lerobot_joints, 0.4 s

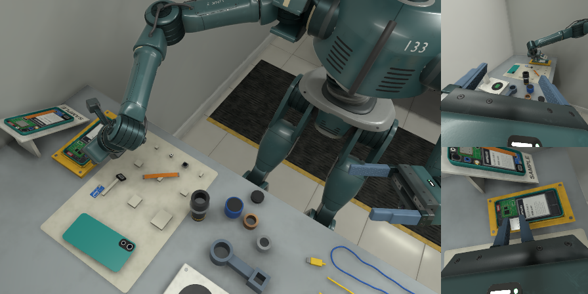R joints 70 52 -85 76 -135 96 117, 518 -488 53, -1 -64 -76, -100 0 1, 20. L joints 9 12 8 137 -104 74 -49, 402 102 277, 49 -87 -7, -83 -44 -36, 110. Torso joints 378. Base. Camera 808 -13 773, -54 -24 -81, -53 84 11
{"right_j1.pos": 70.3, "right_j2.pos": 51.5, "right_j3.pos": -84.7, "right_j4.pos": 76.0, "right_j5.pos": -135.3, "right_j6.pos": 95.9, "right_j7.pos": 116.9, "right_grip.pos": 18, "left_j1.pos": 8.9, "left_j2.pos": 12.2, "left_j3.pos": 7.8, "left_j4.pos": 136.6, "left_j5.pos": -103.5, "left_j6.pos": 74.3, "left_j7.pos": -49.3, "left_grip.pos": 100, "t1.pos": 377.6, "forward.pos": 0.0, "left.pos": 0.0, "turn_left.pos": 0.0}

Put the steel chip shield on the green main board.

{"right_j1.pos": 69.8, "right_j2.pos": 49.5, "right_j3.pos": -84.6, "right_j4.pos": 64.3, "right_j5.pos": -135.9, "right_j6.pos": 89.0, "right_j7.pos": 110.9, "right_grip.pos": 15, "left_j1.pos": 8.9, "left_j2.pos": 12.2, "left_j3.pos": 7.8, "left_j4.pos": 136.6, "left_j5.pos": -103.5, "left_j6.pos": 74.3, "left_j7.pos": -49.3, "left_grip.pos": 100, "t1.pos": 377.6, "forward.pos": -0.1, "left.pos": -0.2, "turn_left.pos": 0.0}
